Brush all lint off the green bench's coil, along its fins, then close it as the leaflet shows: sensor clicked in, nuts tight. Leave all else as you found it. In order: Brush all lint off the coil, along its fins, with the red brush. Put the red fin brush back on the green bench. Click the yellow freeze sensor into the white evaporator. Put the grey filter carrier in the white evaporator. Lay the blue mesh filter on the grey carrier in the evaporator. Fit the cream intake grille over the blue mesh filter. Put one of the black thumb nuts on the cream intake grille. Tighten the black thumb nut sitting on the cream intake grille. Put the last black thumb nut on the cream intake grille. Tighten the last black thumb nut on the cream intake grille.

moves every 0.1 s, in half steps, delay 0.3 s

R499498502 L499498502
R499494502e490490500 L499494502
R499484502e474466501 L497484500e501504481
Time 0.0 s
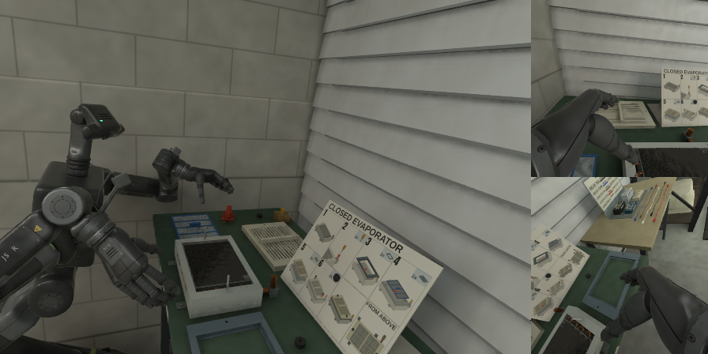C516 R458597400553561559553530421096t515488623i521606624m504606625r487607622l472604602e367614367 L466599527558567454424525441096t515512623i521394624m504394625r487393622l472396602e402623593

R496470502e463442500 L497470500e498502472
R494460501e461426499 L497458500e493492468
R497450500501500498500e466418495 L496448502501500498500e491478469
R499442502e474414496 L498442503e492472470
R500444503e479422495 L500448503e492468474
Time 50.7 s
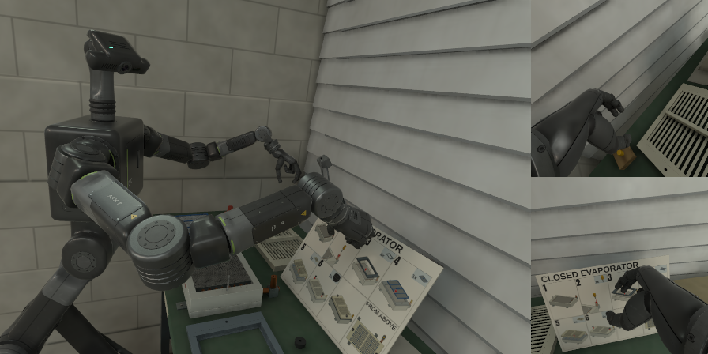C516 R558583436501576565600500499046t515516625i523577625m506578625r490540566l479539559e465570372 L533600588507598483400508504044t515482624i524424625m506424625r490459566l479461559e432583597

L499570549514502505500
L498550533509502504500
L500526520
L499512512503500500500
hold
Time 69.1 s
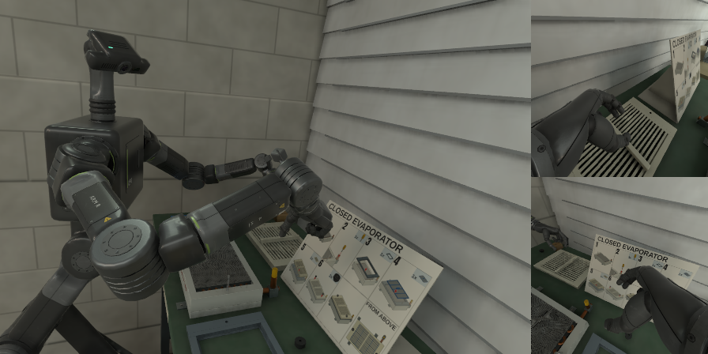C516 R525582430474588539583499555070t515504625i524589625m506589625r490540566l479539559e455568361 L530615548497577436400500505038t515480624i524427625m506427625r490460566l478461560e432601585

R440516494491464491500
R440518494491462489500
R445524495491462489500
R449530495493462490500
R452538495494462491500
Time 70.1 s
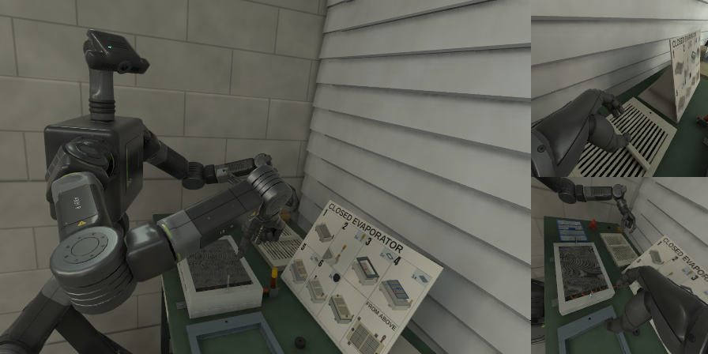C516 R498595426476597508532500595070t515504625i524589625m506589625r490540566l479539559e445570354 L530615548497577436400500505038t515480624i524427625m506427625r490460566l478461560e432601585

R480564500499462487500
R483566500499464487500e498516503
R487568498501464486500e499516504
R488572499501462486500e501518506
R490574500502464487500e503524510
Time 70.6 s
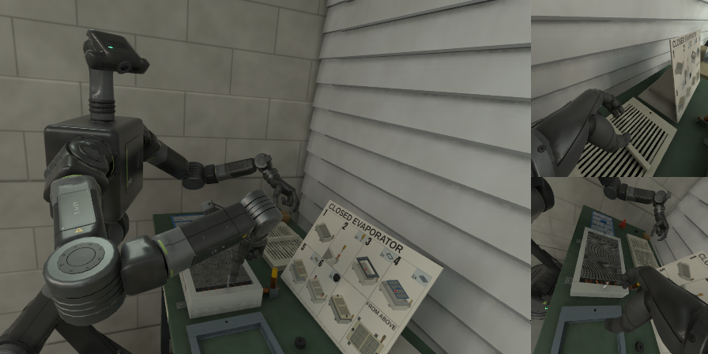C516 R493609425485599501502500600070t515504625i524589625m506589625r490540566l479539559e443574354 L530615548497577436400500505038t515480624i524427625m506427625r490460566l478461560e432601585

R493572500504466488500 L497498500
R496562499503472490500
R496548499503478492500
R497526500501488496500
hold
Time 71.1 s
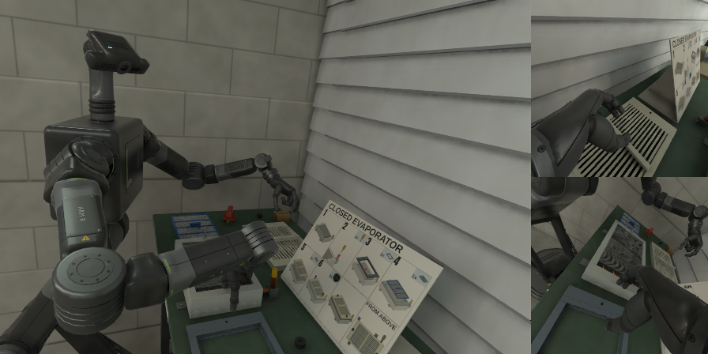C516 R491628425496600499471500596070t515504625i524589625m506589625r490540566l479539559e443580356 L530615548497577436400500505038t515480624i524427625m506427625r490460566l478461560e432601585

hold
hold
hold
hold
R498496499
hold
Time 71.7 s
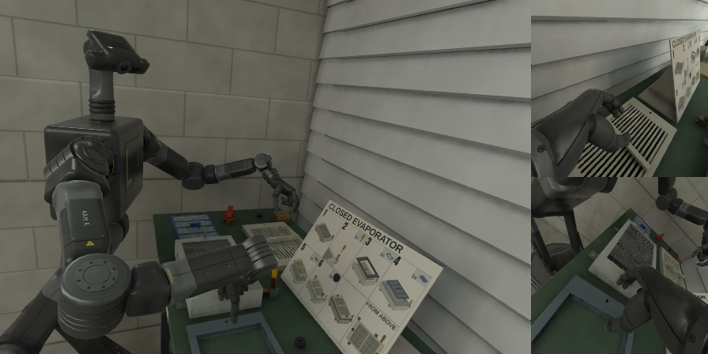C516 R491634425500600500461500592070t515504625i524589625m506589625r490540566l479539559e444582357 L530615548497577436400500505038t515480624i524427625m506427625r490460566l478461560e432601585

R500496500
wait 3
R497514500t500504500i500495500m500495500
R497530500
R496544499t500504500m500495500
R496548499t500504500i500495500m500495500
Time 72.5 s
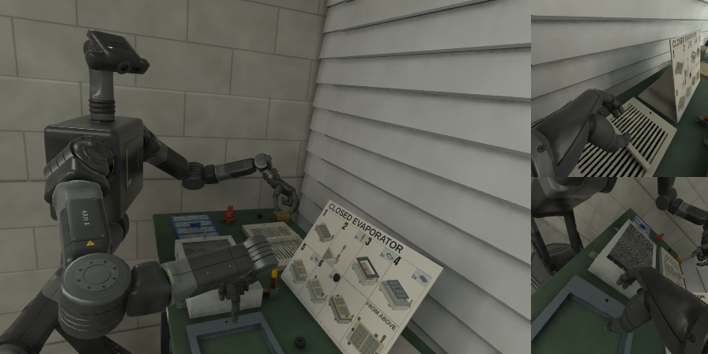C516 R492634425500600500461500592070t515504625i524589625m506589625r490540566l479539559e444582358 L530615548497577436400500505038t515480624i524427625m506427625r490460566l478461560e432601585

R496544502t500504500i500495500m500495500
R494536505t500504500i500495500m500495500
R493524507t500504500i500495500m500496500
Rt500504500i500495500m500497501
Rt500504500i500495500m500498502
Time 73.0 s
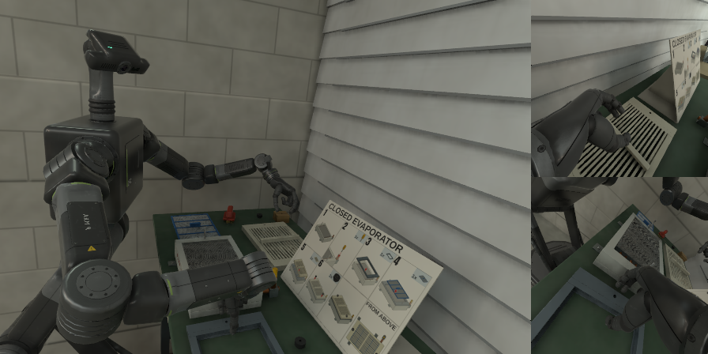C516 R492645424500600501462499592053t515510625i523580625m506576625r490540566l479539559e443586359 L530615548497577436400500505038t515480624i524427625m506427625r490460566l478461560e432601585

Rt500505500i500495500m500498502
Rt500505500i500495500m500499502
Rt500505500i500495500m500499503
Rt500505500i500495500m500500503
Rt500505500i500495500m500500503
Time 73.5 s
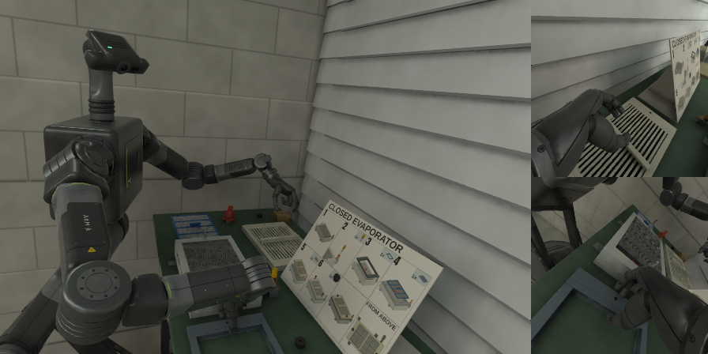C516 R491646425500600502461498592038t515517625i523573625m506565623r490540566l479539559e443587359 L529615548497577436400500505038t515480624i524427625m506427625r490460566l478461560e432601585

Rt500501500i500499500m501500503
R498496496
R498474496m500500503
R499440492m500498502
R497406488m500495500
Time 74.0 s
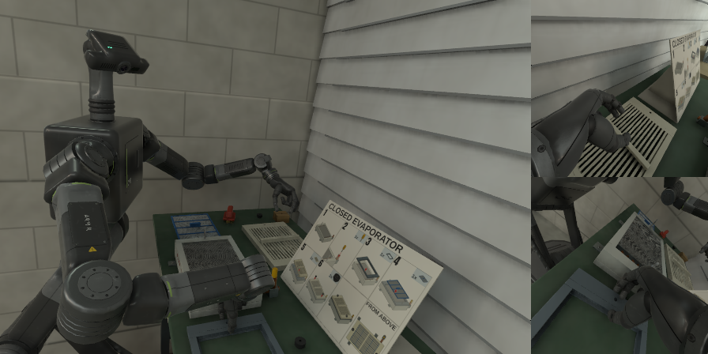C516 R491645425501600501461499592030t515520625i524569626m506560623r490540566l479539559e443586359 L529615548497577436400500505038t515480624i524427625m506427625r490460566l478461560e432601585

R489392492m500494500
R479388505m500494500
R472404532m500494500
R465424566t500509498i500496499m500497498e523486509
R463448592t501521495i499490497m499493495r500501498l500500498
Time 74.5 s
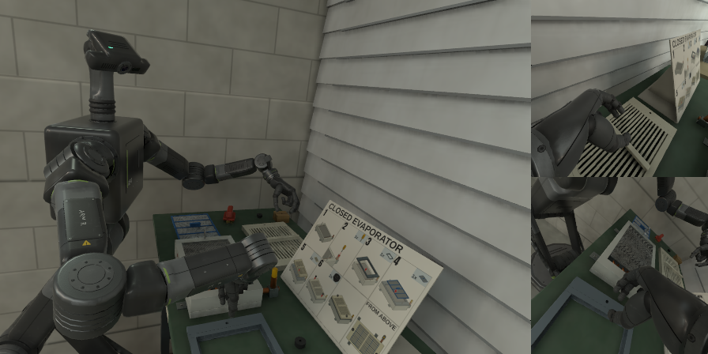C516 R490627423500600500461500592027t516520625i524568626m506556626r490540566l479539559e442579355 L530615548497577436400500505038t515480624i524427625m506427625r490460566l478461560e432601585

R463462606t499506500i500495500m500499500r500500501l500500501
R465472610t499501501r500500501
R467476611498502499500t499498503i501500502r500500501
R467480611t500502501i500496501
R465482610t500505500i500495500
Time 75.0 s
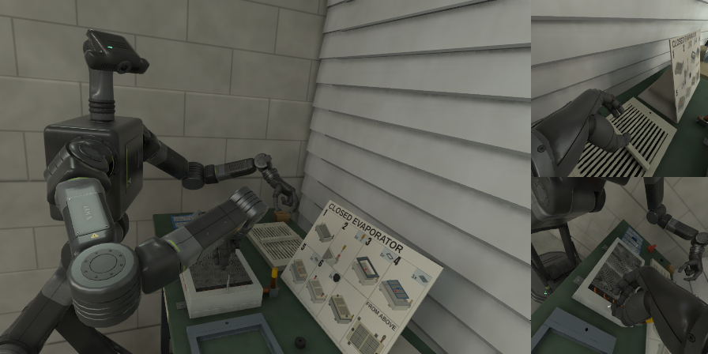C516 R482611443500600499461501592008t515533623i523562625m506549624r490540566l479539559e452580363 L530615548497577436400500505038t515480624i524427625m506427625r490460566l478461560e432601585

R465484610498500499500t500507500i500493500e564508583
R465484613t500506500i500493499
R465488613498502499500t500505500i500493500
R467490611498502499500t500506500
R465492610t501508497i499496498m500496498l500500499
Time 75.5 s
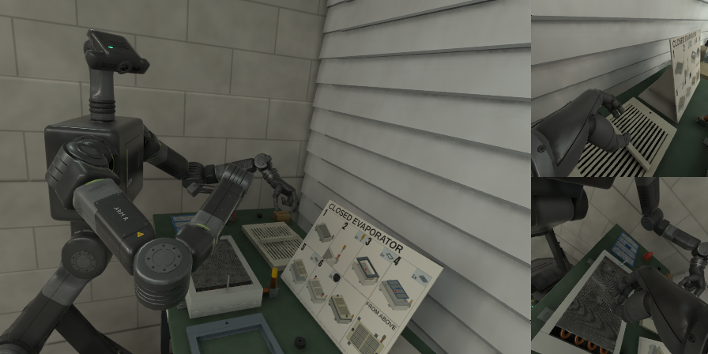C516 R473607471501600497462503592003t515536625i524556626m506551625r490540566l479539560e469583384 L530615548497577436400500505038t515480624i524427625m506427625r490460566l478461560e432601585

R463496609500500497500t502520492i497490495m499491495r500500497l500500497
R462510604500500497500t502520492i497490496l501500497
R463528592498500499500t501512496i499494498m499495498r500500497
R469540567t500502500i500498500m500499500r500500497l501501497
R483544530t500501499i500499499m500499500r500500497l500500498
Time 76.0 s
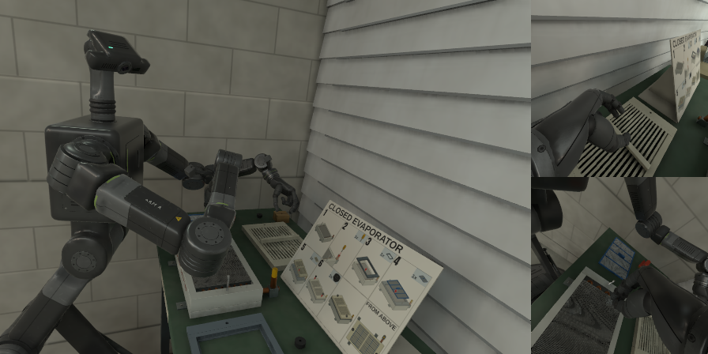C516 R465606500502600495463505593000t515543623i523550625m506549624r490540565l479539558e479583411 L530615548497577436400500505038t515480624i524427625m506427625r490460566l478461560e432601585

R495536504m500499499r500500497l500500498
R499522494i500499499m500499499r500501499l500500499
R500510497
Ri500498500
hold
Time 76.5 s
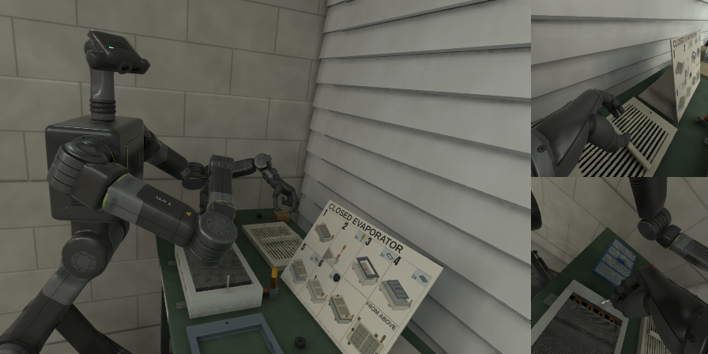C516 R460615511502600494463506593000t515542624i524551625m506550625r490540560l479540555e477588419 L530615548497577436400500505038t515480624i524427625m506427625r490460566l478461560e432601585

Ri499498499
Ri499498499
Ri499498499
hold
Rt500504499m500498499
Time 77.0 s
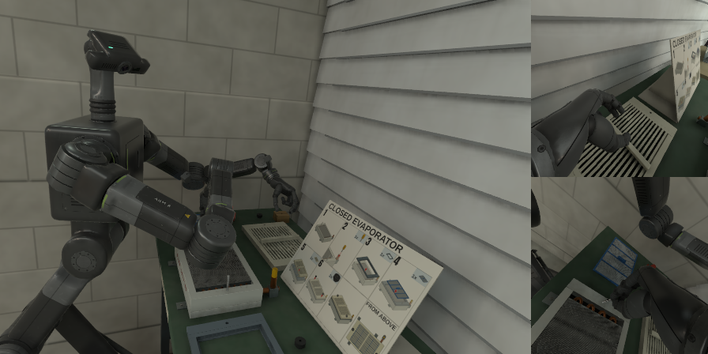C516 R460616512502600494463506593000t515542624i524550625m506550625r490541560l479540554e477589419 L530615548497577436400500505038t515480624i524427625m506427625r490460566l478461560e432601585

hold
R498498496
hold
hold
R498498496
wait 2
R505492476t500503499m499499500
R515484452t499495500i501506501m500507501r500500501l500500502
R525476424t499480501i503520502m500522502r500500502l500499502
R532470405503500500500t500471501i502530501m500525501l501498503
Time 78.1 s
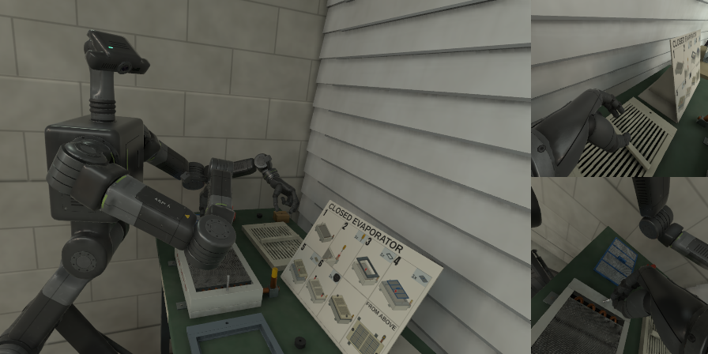C516 R460616510502600494463506593000t515542624i524551625m506550625r490541560l479540554e477588417 L530615548497577436400500505038t515480624i524427625m506427625r490460566l478461560e432601585

R534468394t500474500i500520499m500525499r500500502l501499503
R534468391502500501500i498515498r500500502l500500502
R534468391r500500502
R536470393i499505500r500500502l500500501
R534472394502500501500e460470412
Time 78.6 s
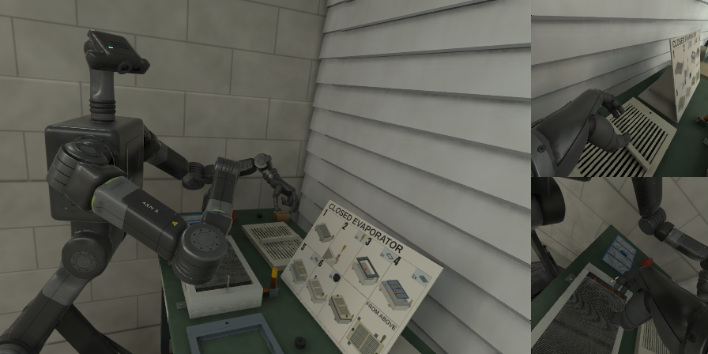C516 R469609487502600496463504593052t515513624i525578626m506580625r490541563l479539558e474585395 L530615548497577436400500505038t515480624i524427625m506427625r490460566l478461560e432601585

R536474393
R537478391r500499501
R538484389500498500500
R538494389502498501500
R537504391
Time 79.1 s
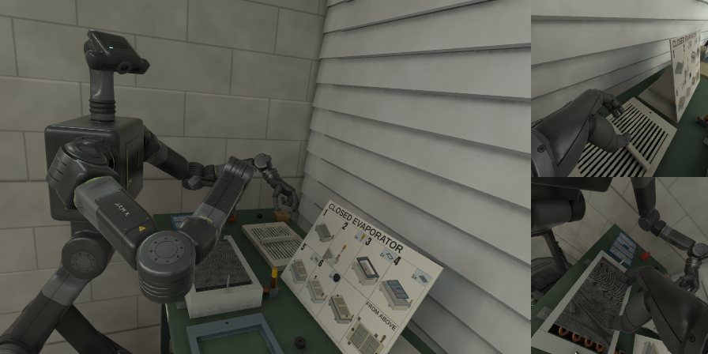C516 R478602460502600498463503593058t515510624i524583626m506583625r490541565l479539559e463578372 L530615548497577436400500505038t515480624i524427625m506427625r490460566l478461560e432601585

R536522395
R533542403500500500500
R525570422
R518590444500500500500
R510600465e479518492
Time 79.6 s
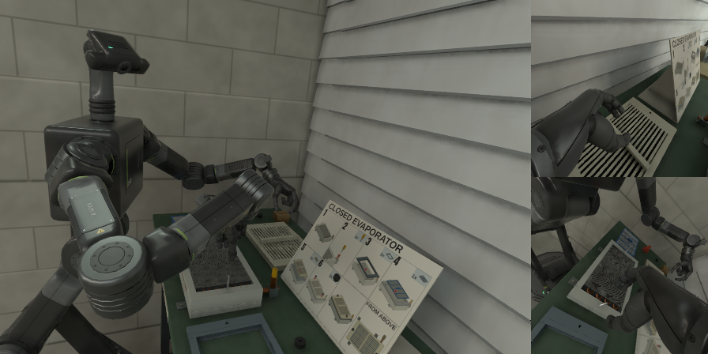C516 R487605435501600499462501593058t515510624i524583626m506583625r490540566l479539559e451575360 L530615548497577436400500505038t515480624i524427625m506427625r490460566l478461560e432601585

R507600480500500500500e487518498
R501580491
R498556499
R497532500
R497514500500500500500
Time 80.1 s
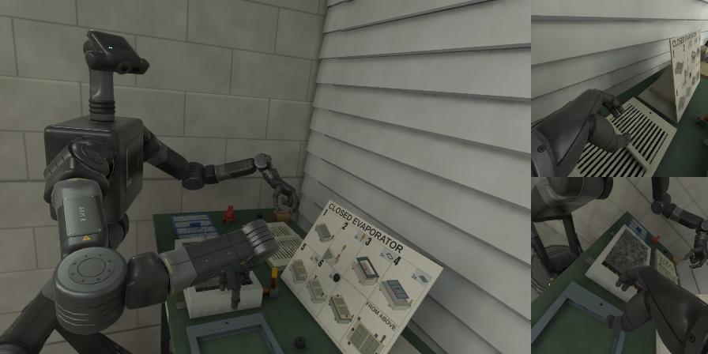C516 R491628424500600500462500593058t515510624i524583626m506583625r490540566l479539559e444579356 L530615548497577436400500505038t515480624i524427625m506427625r490460566l478461560e432601585

hold
R499498502
R499498502
hold
hold
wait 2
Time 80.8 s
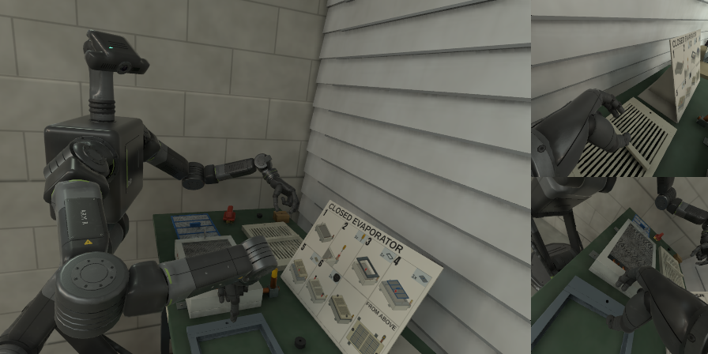C516 R491634424500600500462500593058t515510624i524583626m506583625r490540566l479539559e443581357 L530615548497577436400500505038t515480624i524427625m506427625r490460566l478461560e432601585

R496498502
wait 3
R499512502
R499528502
R499544502
R498548499
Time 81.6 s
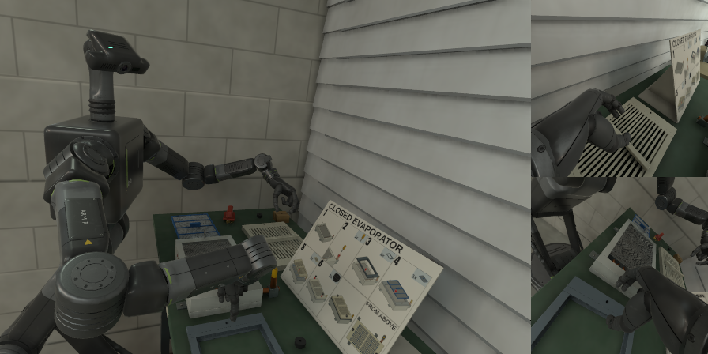C516 R491635424500600500462500593058t515510624i524583626m506583625r490540566l479539559e443582357 L530615548497577436400500505038t515480624i524427625m506427625r490460566l478461560e432601585

R497544500
R496536502
R493524507500498500500m500503501
Rm500504501
Rm500505501
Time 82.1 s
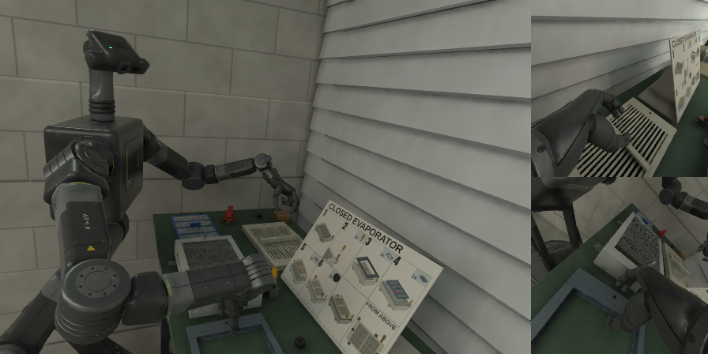C516 R492646423500600501463499593056t515510624i524583626m506580625r490540566l479539559e443586358 L530614547497577436400500505038t515480624i524427625m506427625r490460566l478461560e432601585

Rm500506500
hold
R496498505t500506500i500495500m500494499
R498498499
R500498497i500495499
Rt500504500i500495500m500499500
R500498497t500504500i500495500m500501500
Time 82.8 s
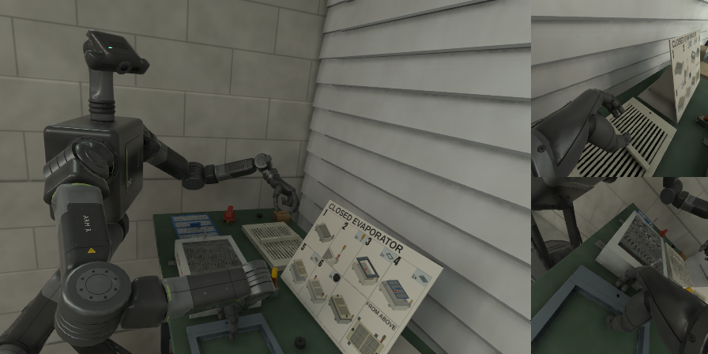C516 R492647424500600502462498593052t515513624i524581626m506578626r490540566l479539559e443586359 L530615548497577436400500505038t515480624i524427625m506427625r490460566l478461560e432601585

Rt500504500i500495500
Rt500504500i500495500
Rt500504500i499500500
Rt501500500
Rt501510499i499494499m500494499r500500499l500501499
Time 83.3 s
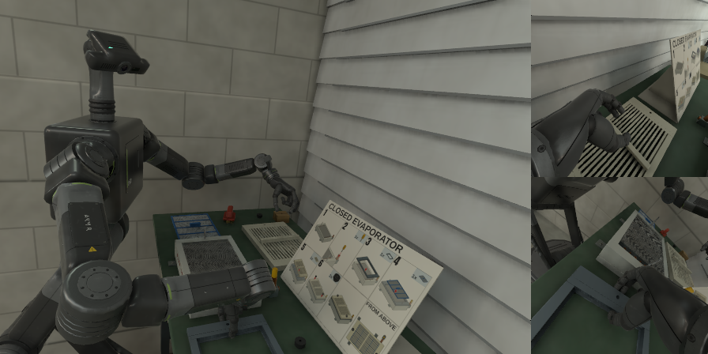C516 R492647423500600501462499592041t515519624i524574625m506576625r490540566l479539559e443586359 L530615548497577436400500505038t515480624i524427625m506427625r490460566l478461560e432601585

Rt502521495i499487498m500489497r500500497l500501498
R497494500t503530490i499483496m499485495l501500497
R497474500r500500497l501501497
R497450500t503530490i498482495m499486496r500500497
R498424503r500500497l500500498
R497406508r500500497l500500498
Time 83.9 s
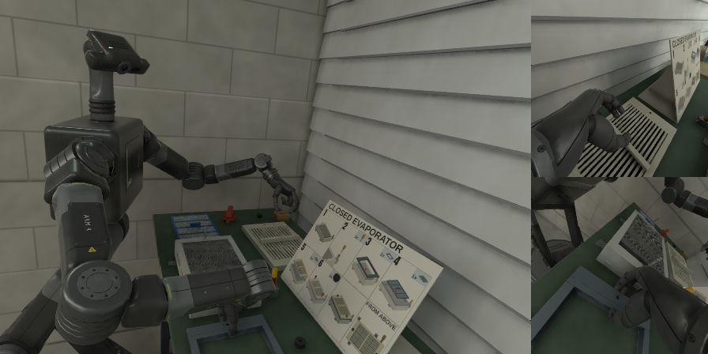C516 R492647423500600501462499592034t515523624i524572626m506573624r490540563l479539557e443586358 L530615548497577436400500505038t515480624i524427625m506427625r490460566l478461560e432601585

R493392517m500488496r500500497l500500498
R490388527t503529490i499484496m500487496l500501498
R487392542i499489497m500491497r499501498l500501498e527472507
R483400554t501507498i499492499m500494499
R478410565t498482508i501507503m501507505r500500508l500498507
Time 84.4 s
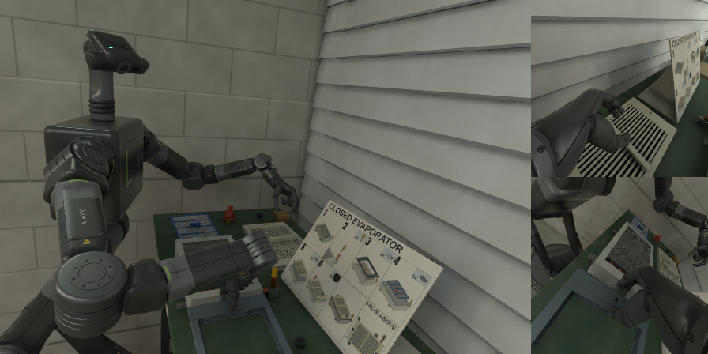C516 R491625425500600501462500592000t517545618i522558622m506561621r491540559l479540553e444579356 L530615548497577436400500505038t515480624i524427625m506427625r490460566l478461560e432601585

R483444547t498487507i501503503m501504505
Rt498491506i501501502m500502504r500500507
Rt499501502m500497501
R497500498500500500500t500504500i500495500m500495500
Rt500506500i500495500m500495500
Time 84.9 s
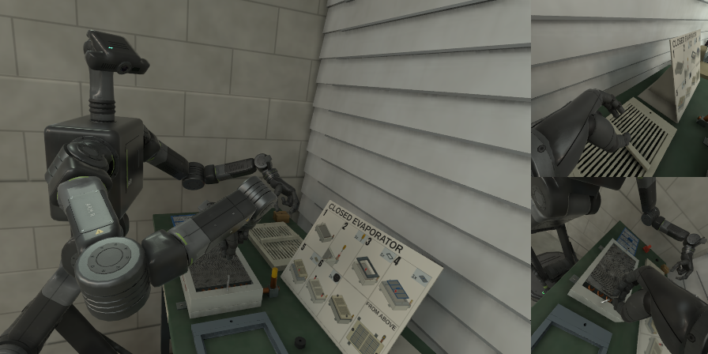C516 R487605437500600500462500592009t515537623i523561625m507561625r490540565l479539559e451576360 L530615548497577436400500505038t515480624i524427625m506427625r490460566l478461560e432601585

Ri500495500m500495500
Rt500499500i500497500m499500500
R504500488t500490500i500507500m500507500
R514502471t500484500i500513500m500513500
R523514450t500481500i500518500m500517500
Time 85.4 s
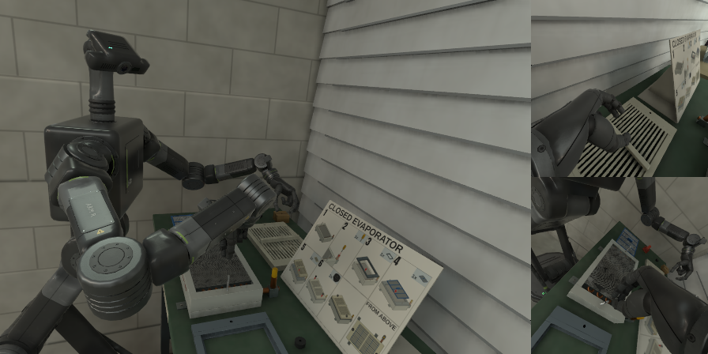C516 R487605437500600500462500592000t515542625i524554626m506554625r490540566l478539559e451576360 L530615548497577436400500505038t515480624i524427625m506427625r490460566l478461560e432601585

R531530436500502500500t500481500i500518500m500518500
R528554441t500482500i500518500m500518500
R522578456t500482500i500518500m500517500
R510590475t500482500i500518500m500517500
R505590489t500485500i500514500m500514500
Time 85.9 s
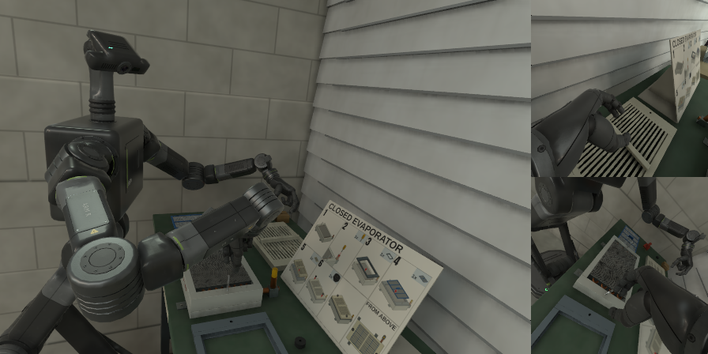C516 R493610427500600500463500593040t515519625i524574626m506575625r490540566l478539559e447576357 L530615548497577436400500505038t515480624i524427625m506427625r490460566l478461560e432601585

R500574497498502499500
R498552499
R497530500
R499514502
R499504502
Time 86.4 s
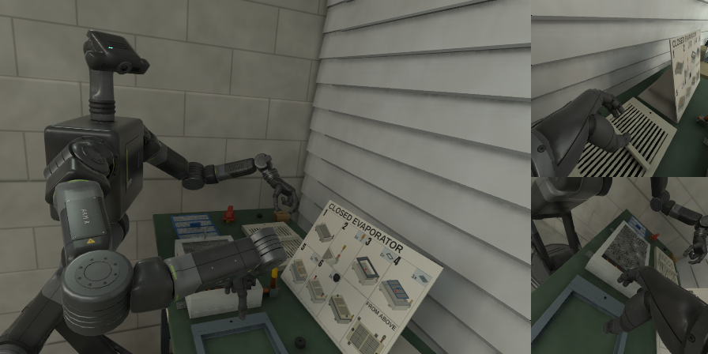C516 R495631422500600500463500593085t515497625i524597626m506597625r490540566l478539559e444582358 L530615548497577436400500505038t515480624i524427625m506427625r490460566l478461560e432601585

hold
R497498500
hold
hold
R497518500
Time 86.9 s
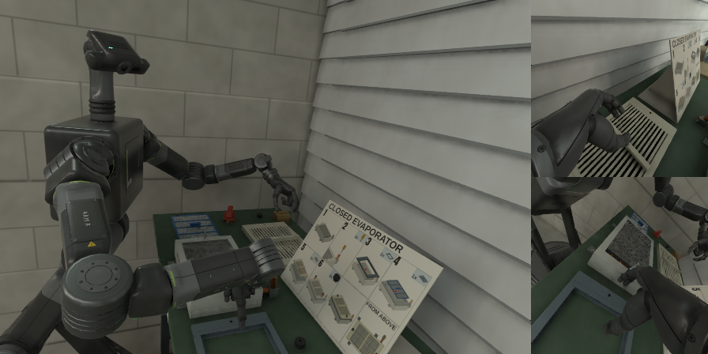C516 R495634422500600500463500593086t515496625i524597626m506597625r490540566l478539559e444583358 L530615548497577436400500505038t515480624i524427625m506427625r490460566l478461560e432601585

R497538500e502508504
R499550502
R500546500
R498538499
R497528500
R497518500
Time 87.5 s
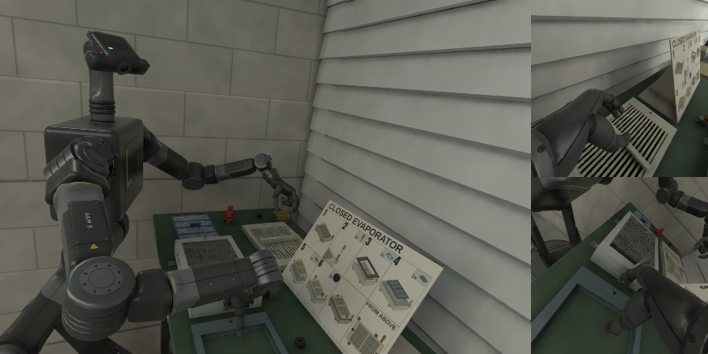C516 R496643422500600500463500593086t515496625i524597626m506597625r490540566l478539559e444585359 L530615548497577436400500505038t515480624i524427625m506427625r490460566l478461560e432601585

R497510500
hold
hold
R499498502t500503500i500497500m500495500
R498496503
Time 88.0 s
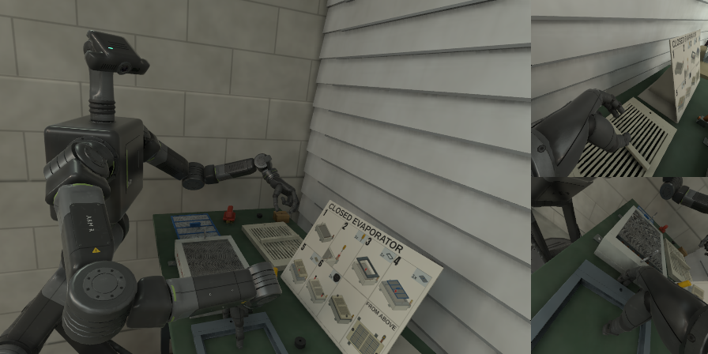C516 R495648422500600500463500593086t515496625i524597626m506597625r490540566l478539559e444587360 L530615548497577436400500505038t515480624i524427625m506427625r490460566l478461560e432601585

R498494503t500503499m500495500
R496496505t500503499i500497499m500495500
Rt500504500m500495500
R496498502t500506500i500497500m500495500
R496496502t500506500i500494500m500495500
R498498503t500505500m500501500
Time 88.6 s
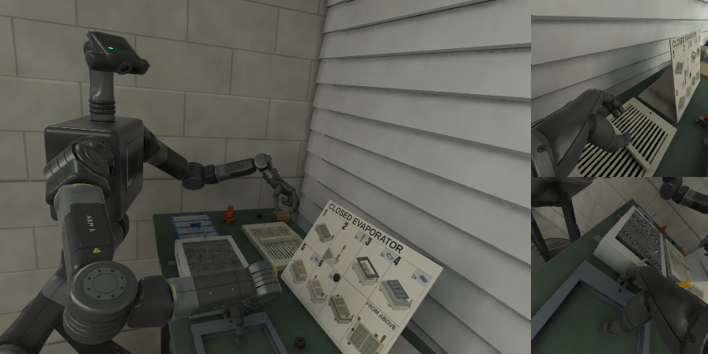C516 R495647423500600500463500593074t515501624i524592625m506590625r490540566l478539559e444587360 L530615548497577436400500505038t515480624i524427625m506427625r490460566l478461560e432601585

R498498503t500505500i500495500m500502500
R498498503t500505500i500495500
Rt500505500i500495500
R498498503t500505500i500495500
R496498505t500504500i500501500
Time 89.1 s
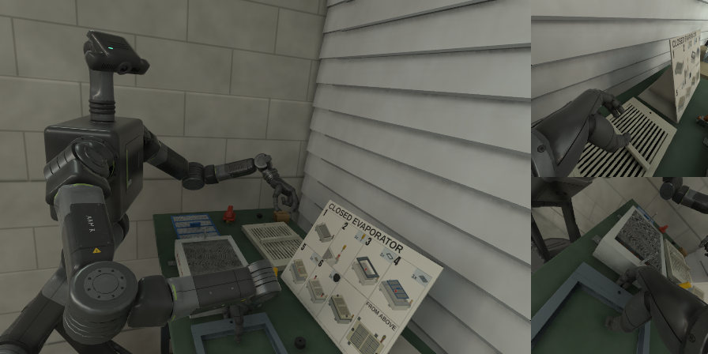C516 R495647423500600500463500593062t515509624i524585625m506589625r490540566l478539559e444587360 L530615548497577436400500505038t515480624i524427625m506427625r490460566l478461560e432601585

Rt500504500
R496498505t500504500
hold
Rt500503500
R496498505t500503500
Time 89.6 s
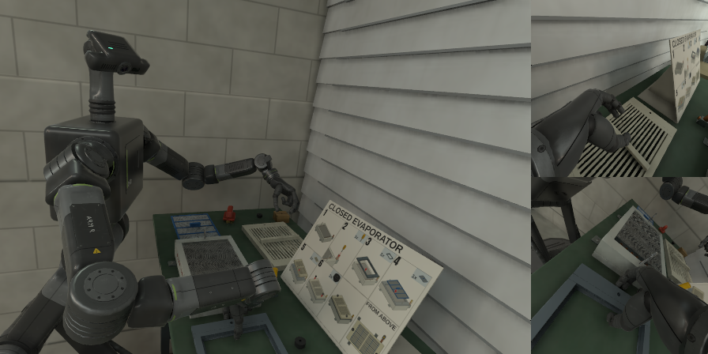C516 R495647423500600500464500593056t515515624i524583625m506588625r490540566l478539559e444587360 L530615548497577436400500505038t515480624i524427625m506427625r490460566l478461560e432601585

Rt500503500
Rt500503500
hold
Rt500502500
Rt500502500
Rt500502500
Rt500502500
Rt500502500
Rt500502500
Rt500502500
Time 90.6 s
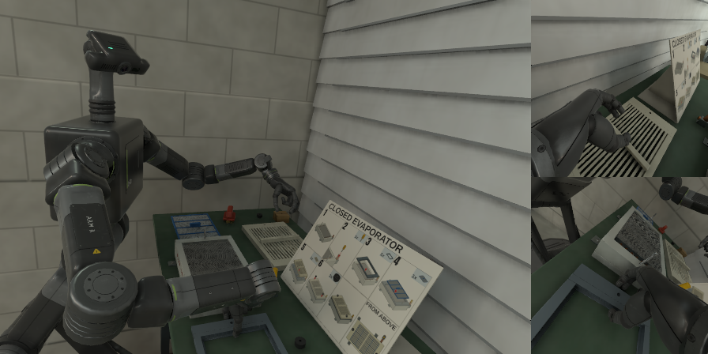C516 R495647424500600500464500593047t515523624i524584625m506587625r490540566l478539559e444587360 L530615548497577436400500505038t515480624i524427625m506427625r490460566l478461560e432601585

Rt500502500
Rt499502500
Rt499502500
Rt500502500
Rt500503500
hold
Rt500503500
Rt500503500
Rt500503500
R497498500t500503500
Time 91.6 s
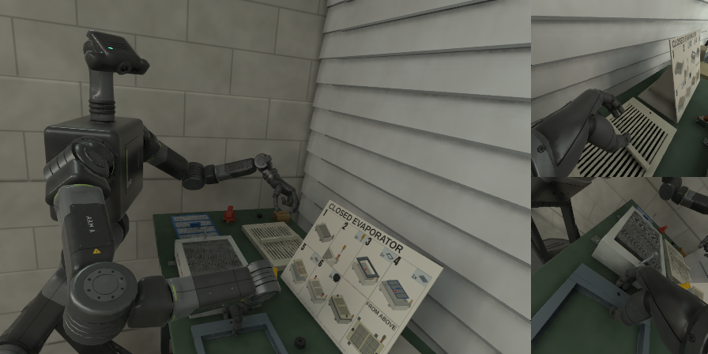C516 R495647424500600500464500593043t515528624i524584625m506587625r490540566l478539559e444587360 L530615548497577436400500505038t515480624i524427625m506427625r490460566l478461560e432601585

R498498496t500503500
R499498494
Rt500503500
Rt500504500
hold
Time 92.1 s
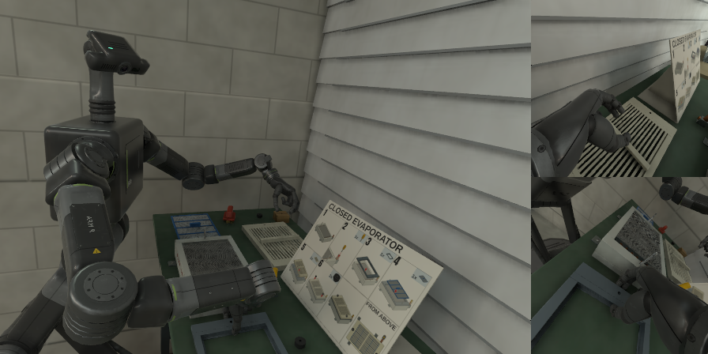C516 R495647423500600500463500593041t515531625i524585625m506589625r490540566l478539559e444587360 L530615548497577436400500505038t515480624i524427625m506427625r490460566l478461560e432601585

Rt500501499i500498500m500499500
Rt501512495i499492500m500493499r500500498l501501499
Rt503523490i499485499m500487498r500500497l501500497
Rt503528487i499482498m500485497
Rt503527488m500487498r500500497l501500497
R499496502r500500497
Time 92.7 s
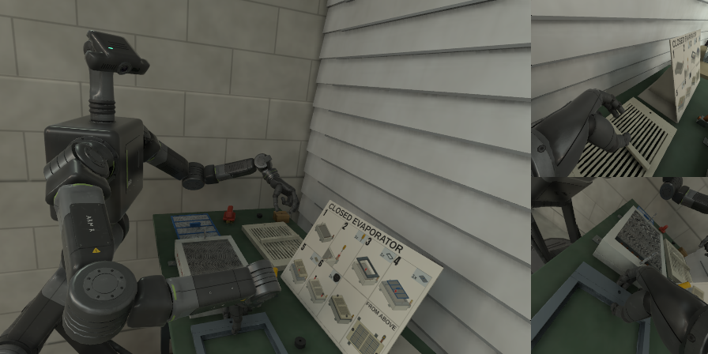C516 R495647423500600500463500593036t515535624i523585625m506586625r490540565l479539559e444587360 L530615548497577436400500505038t515480624i524427625m506427625r490460566l478461560e432601585

R499492502l501501498
R499486502r500500497l500500498
R498482499l500500498
R498478499
R497470500r500501498l500501498
